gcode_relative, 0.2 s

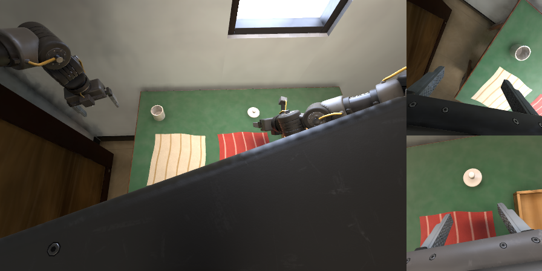R 380 -414 118, 47 -8 -88, -18 -98 -1, 87. L 596 211 255, 0 0 -100, 0 -100 0, 110. Base. Head -20 66. Camera 106 -21 862, 38 -14 -91, -34 -94 0

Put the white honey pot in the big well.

T1 G91 G1 X26.5 Y37.9 Z-0.2 A0.9 B0.3 C1.2 S86.9
